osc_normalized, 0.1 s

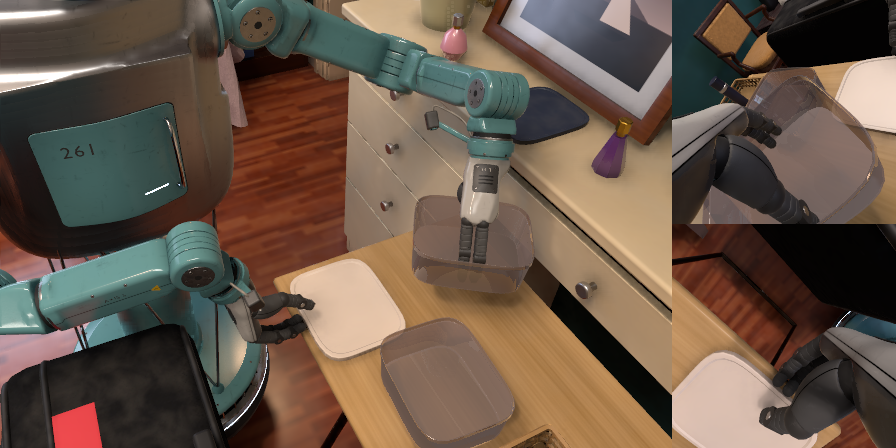R 405 186 755, 0 91 -41, 0 -41 -91, 26, tips 15 26 125, 21 67 126, 4 66 125. L 446 442 838, -5 3 -100, -84 53 6, 94, tips 12 0 126, 22 -112 121, 4 -107 127. Camera 941 -29 1493, -65 33 -69, 44 90 1

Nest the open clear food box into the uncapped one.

[-0.001, -0.018, 0.019, 0.000, 0.000, 0.000, 0.45, 0.000, 0.000, 0.000, 0.000, 0.000, 0.000, 0.000, 0.000, 0.000, 0.062, -0.050, 0.003, 0.003, 0.003, -0.108, -1.00, 0.000, 0.000, 0.000, 0.000, 0.000, 0.000, 0.000, 0.000, 0.000]
